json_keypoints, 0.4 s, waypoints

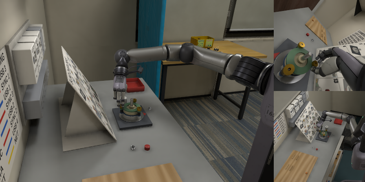R 442 -465 80, 7 10 -99, 61 78 12, 23, tips 14 22 105, 19 58 105, 4 56 105, -8 35 49. Base. Camera 872 263 546, -51 -74 -43, -83 56 4
{"arm": {"points": [433.7, -476.7, 198.7, 428.7, -482.2, 77.0, 454.9, -448.4, 82.0], "thumb": [13.5, 21.9, 104.7], "index": [19.3, 58.4, 105.1], "middle": [4.5, 56.5, 105.4], "ring": [-8.2, 35.4, 48.7]}, "base": [0.0, 0.0, 0.000]}

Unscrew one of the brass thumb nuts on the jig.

{"arm": {"points": [428.1, -462.7, 201.4, 419.7, -464.0, 79.5, 465.4, -462.3, 85.1], "thumb": [13.0, 19.5, 104.6], "index": [19.8, 58.9, 105.1], "middle": [5.5, 58.4, 105.4], "ring": [-8.2, 34.0, 54.2]}}
